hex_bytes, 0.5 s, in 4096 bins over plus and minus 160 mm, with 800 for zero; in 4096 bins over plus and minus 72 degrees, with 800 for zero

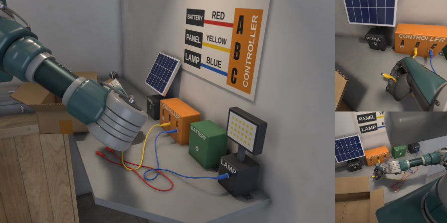R -146 450 961, -36 80 47, 91 19 38, 0, tips 18 35 105, 19 56 108, 7 44 64, -10 41 58, -21 41 52. Base. Camera 1410, 1 38 92, 100 -3 0

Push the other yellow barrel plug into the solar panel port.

8619BA7756F38CBB48FFF8018107FD8037EC7FA8008077F480480B7F4800800800800800800
